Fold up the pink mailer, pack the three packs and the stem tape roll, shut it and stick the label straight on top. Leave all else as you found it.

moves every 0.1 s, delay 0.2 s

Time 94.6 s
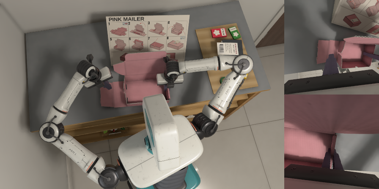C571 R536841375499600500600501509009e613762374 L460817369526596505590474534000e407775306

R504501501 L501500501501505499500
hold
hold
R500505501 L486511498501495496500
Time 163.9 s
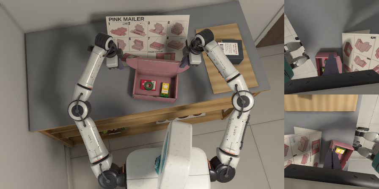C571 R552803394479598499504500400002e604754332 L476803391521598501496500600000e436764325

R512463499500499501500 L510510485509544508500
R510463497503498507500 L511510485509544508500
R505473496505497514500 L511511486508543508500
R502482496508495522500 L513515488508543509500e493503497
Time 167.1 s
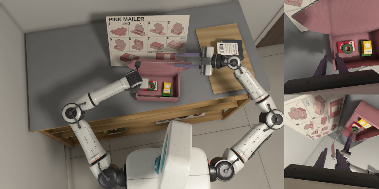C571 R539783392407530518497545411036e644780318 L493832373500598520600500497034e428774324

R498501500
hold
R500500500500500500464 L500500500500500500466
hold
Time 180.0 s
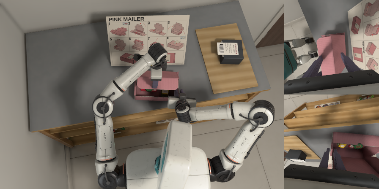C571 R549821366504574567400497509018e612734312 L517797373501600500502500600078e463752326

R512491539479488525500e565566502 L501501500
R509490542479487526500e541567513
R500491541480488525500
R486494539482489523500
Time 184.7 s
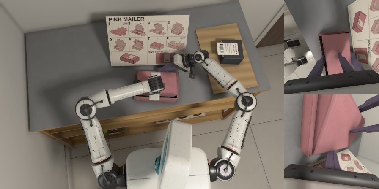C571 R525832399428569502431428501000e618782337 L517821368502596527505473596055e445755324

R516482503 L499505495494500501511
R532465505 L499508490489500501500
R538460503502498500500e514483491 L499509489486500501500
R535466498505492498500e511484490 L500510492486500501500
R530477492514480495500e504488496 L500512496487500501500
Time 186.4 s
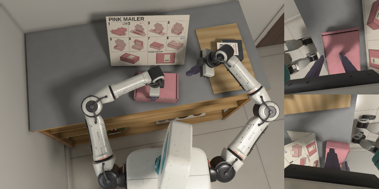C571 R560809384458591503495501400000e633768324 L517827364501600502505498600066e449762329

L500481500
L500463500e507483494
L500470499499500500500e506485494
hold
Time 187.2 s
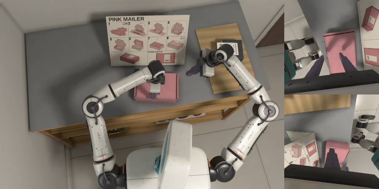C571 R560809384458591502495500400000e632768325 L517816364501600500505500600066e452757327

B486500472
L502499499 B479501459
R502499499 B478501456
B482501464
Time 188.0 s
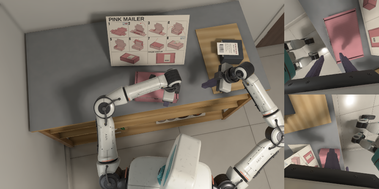C571 R579808367458590509480501402000e642768298 L534816354501600500519500598066e464757326

hold
hold
hold
R505504522510513492536 L484494511500516500468
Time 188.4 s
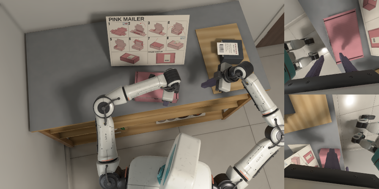C571 R579809368458591508481500402000e642768299 L533816355501600500519500598066e463757327

R512509544519525483500 L468487522500531500500
R513508550522529481500 L461485525500536500500
R515507550523530481500 L462486525500537501500
R516505549524530481500 L463486525500537501500
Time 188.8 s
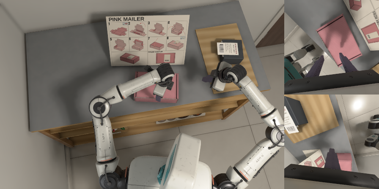C571 R582811380478592532460522411000e641765299 L524812361501600499547500588056e459758327

R516503548524530481500 L463486525500537501500
R515502547524530480500 L462486525501537501500e491499498
R515502545523530480500 L463486525501537501500e494492495
R514501539522527482500 L466486523501534501500e497492495
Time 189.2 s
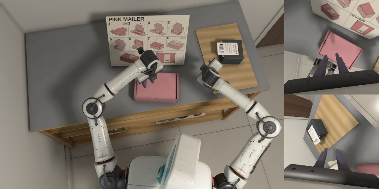C571 R589814401525575561439561450036e628759306 L507806372501600499587500549034e452760327

R512500534520524484500 L470487521500530501500e500497497
R510500526516518487500 L478491516500523501500
R506501515509509493500 L489496508501512501500
R505501506 L498499501
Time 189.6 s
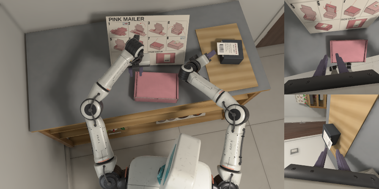C571 R595814416562548562445583490036e600765319 L494801381501600499600500507034e450758325

hold
L501500500500500500500
R500501501
hold
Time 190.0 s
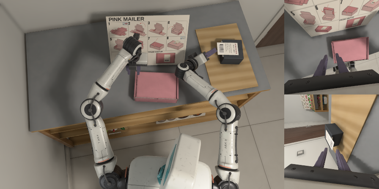C571 R597815420570539560450587501036e593770322 L491800382500600500600500496034e450758325

R503503504
R508507512
R513511519
R514512522
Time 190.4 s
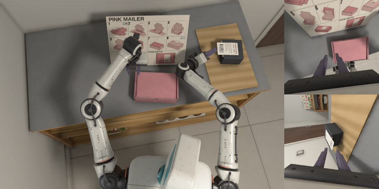C571 R598816422570539560450587501036e593770322 L491800382500600500600500496034e450758325

R516509517
R520502508e512508501
R519497502
R510498500 L500500500
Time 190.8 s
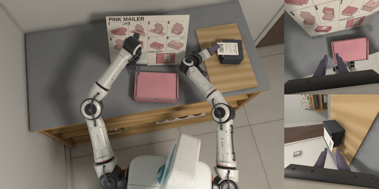C571 R603820429570539560450587501036e591778324 L491800383500600500600500496034e450758325

hold
hold
hold
R500499500500500500464
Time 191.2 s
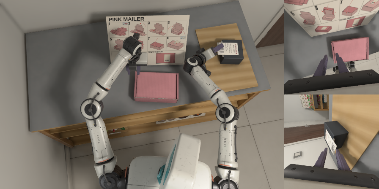C571 R608819430570539560450587501036e595778324 L491800383500600500600500496034e450758325

hold
R500500500
hold
hold
hold
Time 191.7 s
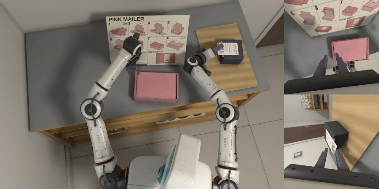C571 R608819430570539560450587501022e595778324 L491800382500600500600500496034e450758325

hold
hold
hold
hold
R499498500
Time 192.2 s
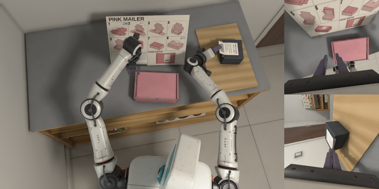C571 R609818430570538560451587502000e595778324 L491800382500600500600500496034e450758325

R499490500
R498474500
R494464498500498501500
R485467492500492501500
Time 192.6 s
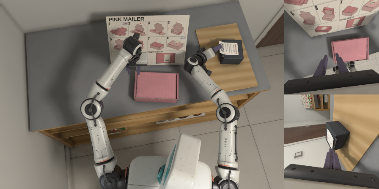C571 R609817430570539560451587501000e595777323 L491800383500600500600500496034e450758325

R474478484500486500500
R463489477500481500500
R455497472499477500500
R450501467499474500500
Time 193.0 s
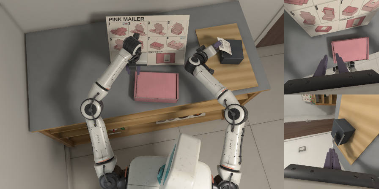C571 R602803426562539568450587496000e602766319 L491800382500600500600500496034e450758325

R444502464500471500500
R441502462500470501500e527487481
R440502460499470501500e523490482
R439502459499469500500e521496485
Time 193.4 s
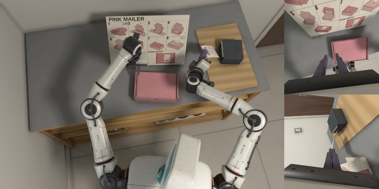C571 R580802412531539587456587477000e617757311 L491800382500600500600500496034e450758325

R439502458499469500500e519500488
R439502457499469500500e516500490
R439502456500469500500e513502493
R440502456500469501500e509503496
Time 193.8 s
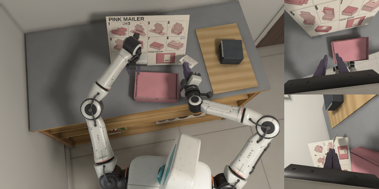C571 R553803394490539591471587459000e626754304 L491800382500600500600500496034e450758325

R440502455499469501500e505503498
R454504464499475500500e502504501
R478507482500487500500e501506503
R494507496
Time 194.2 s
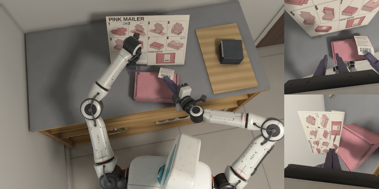C571 R527803374450539577492587451000e630755302 L491800382500600500600500496034e450758325

hold
hold
hold
hold
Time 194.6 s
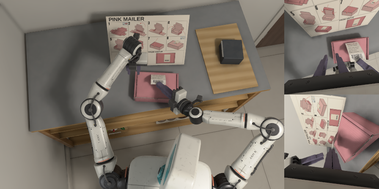C571 R521805370442539571498587450000e630756303 L491800383500600500600500496034e450758325

R497508496 L517503502
R495515492 L534506504
R497514493 L541507504
R498510495 L540507504
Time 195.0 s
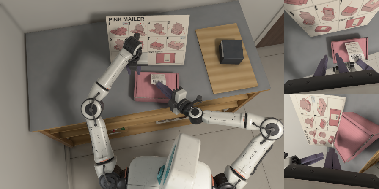C571 R521807369442539571498587450000e630758304 L494800383500600500600500496034e453758326

R499512493 L539507504
R500516492 L538509505500501500500
R500518493e499512506 L529516504
R499518494 L517526502
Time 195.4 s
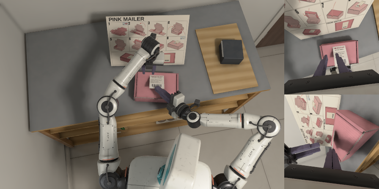C571 R520813366442539571498587450000e630762307 L512804385500600500600500496034e469760328

R499515495 L507534501
R500511496 L502537501
R500506498 L501533500
L500526500
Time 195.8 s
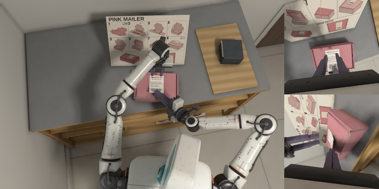C571 R520820363442539571498587450000e630768309 L521814386499600499600501495034e474765330

L500518500
R500500500500500500512 L499513500
L500508500
hold
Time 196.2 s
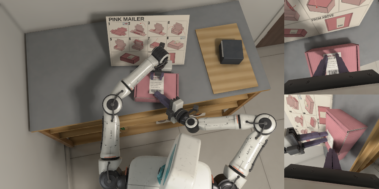C571 R520822363442539571498587450000e630770310 L521825386500600500600500495034e470770332

hold
hold
hold
R500500498
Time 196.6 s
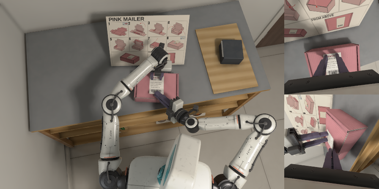C571 R520822363442539571498587450013e630770310 L521826386500600500600500495034e469770332

R505498489
R513495482499500500528
R524492489496501499500e519483478
R535493499491503497500 L500506500
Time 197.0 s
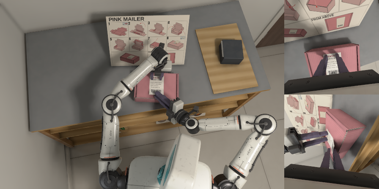C571 R520821361442539571498587450012e631770309 L521826386500600500600500495034e469770332

R543488508488503496500 L499499501
R545485513487503497500e518460453 L499491499
R540485514488503498500e506460458 L499490488
R535486512490503498500e499468468 L499495475e478490496
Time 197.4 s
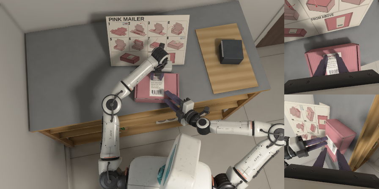C571 R532817358444546569498583444040e641760296 L521826385500600500600500495034e470770332

R533487512491503497500e503483477 L498501472
R535487512491503497500e513505486 L499506482
R537488512490503497500e519523495 L500511495
R528492508491501498500e515522499 L500511500
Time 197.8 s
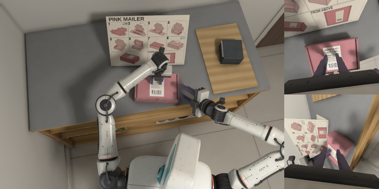C571 R551810365449560562498571430040e643747281 L520824377500600500600500495034e462767331

R512497503e506510501 L500507500
L500502500
L500493500
L499490489
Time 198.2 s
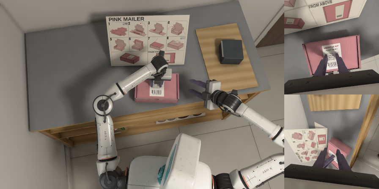C571 R562806368452568556498563422040e649755279 L520826376500600501600500495034e460768331

L499494470
L498503467
L499510483
R501500500 L500512496
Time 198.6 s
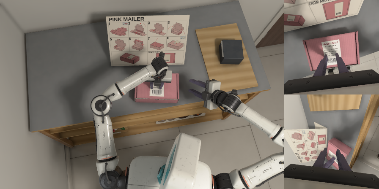C571 R562806368452568556498563422040e649755279 L520824369500600500600500495034e457766330

L500509500
L500495500
L500476500
L496462503
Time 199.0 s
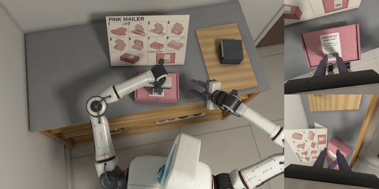C571 R563806368452568556498563422040e649755279 L520827365500600501600500495034e454767330

L488462506
L478471512
L469478518
L464483521
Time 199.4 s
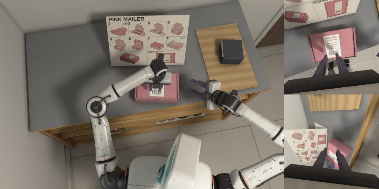C571 R563806368452568556498563422040e649755279 L517814366500600500600500495034e455762328

L462484521
L462484521e492494495
L462484521e495493495
L471488516
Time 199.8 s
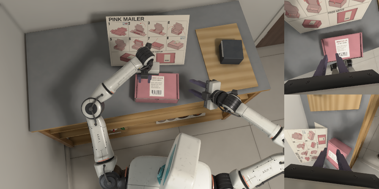C571 R563806368452568556498563422040e649755279 L502805375500600499600500495034e450760326

L486494508
hold
hold
hold
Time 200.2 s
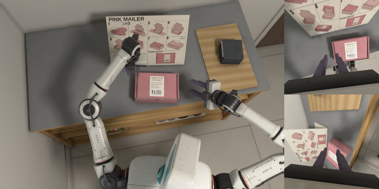C571 R563806368452568556498563422040e649755279 L490800382500600499600499495034e449758325

hold
hold
hold
hold
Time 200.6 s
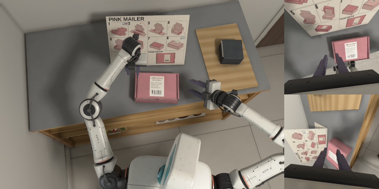C571 R563806368452568556498563422040e649755279 L491800382500600500600500495034e449758325

hold
hold
hold
hold
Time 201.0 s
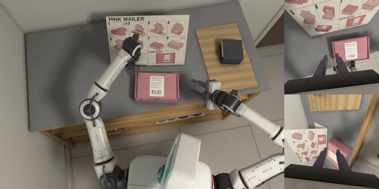C571 R563806368452568556498563422040e649755279 L491800382500600500600500495034e449758325

done
